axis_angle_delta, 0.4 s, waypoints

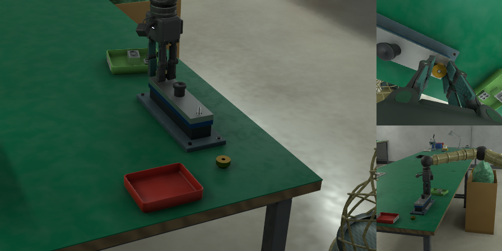R 815 -109 89, 0 0 -100, 36 -93 0, 29. Base. Camera 1086 1313 716, -21 -86 -47, -98 21 4

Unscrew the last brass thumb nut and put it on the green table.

position: -0.1 -0.1 0.0; rotation: -0.94 0.34 0.00 0.5; gripper: 4.3
base: 0.0 0.0 0.0
